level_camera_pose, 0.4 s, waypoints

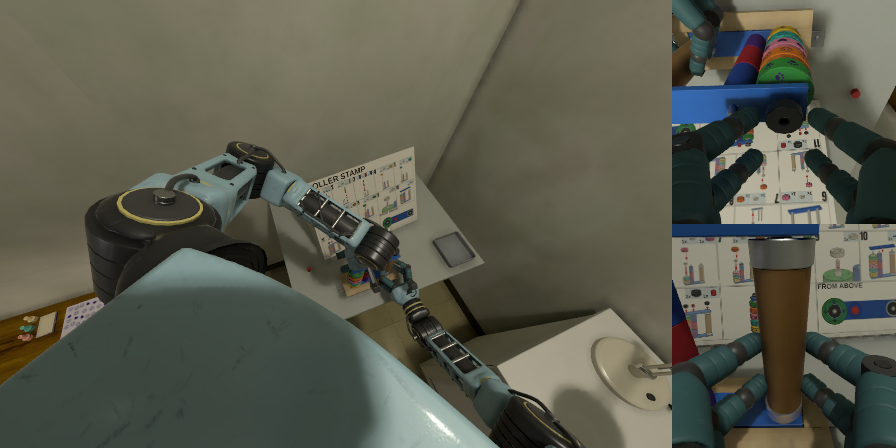R 178 716 280, -34 14 93, 94 0 35, 25, tips 19 -21 129, 19 20 130, -19 19 129, -19 -19 130. L 56 600 257, -10 95 31, -95 0 -31, 34, tips 19 25 131, 19 -25 131, -19 -25 131, -19 25 131. Base. Head 39 58. Camera 786, 0 85 53, 100 0 0
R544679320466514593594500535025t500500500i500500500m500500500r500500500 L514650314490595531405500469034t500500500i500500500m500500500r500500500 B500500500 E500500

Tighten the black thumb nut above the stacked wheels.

R544679320466514593594500535010t500517494i500468483m500472486r500529486 L511650311468595507481501402034 E499500
